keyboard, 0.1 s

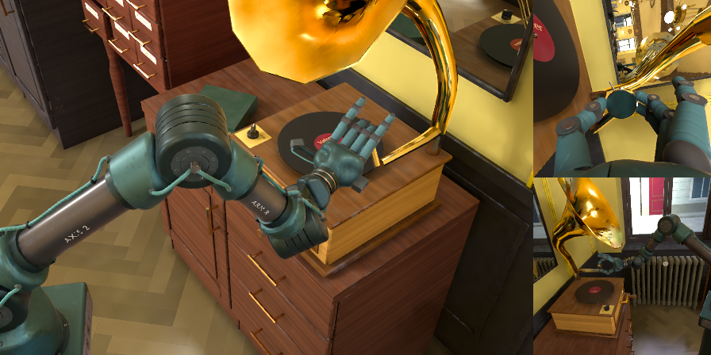R 211 819 981, 61 -4 79, 9 -99 -12, 41, tips 0 -32 144, 35 78 145, 12 27 147, -12 27 146, -35 78 145. Camera 1840, 0 69 72, 100 0 0

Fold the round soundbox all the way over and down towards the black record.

> a2 f3 w3 k3 q1 l2 x14
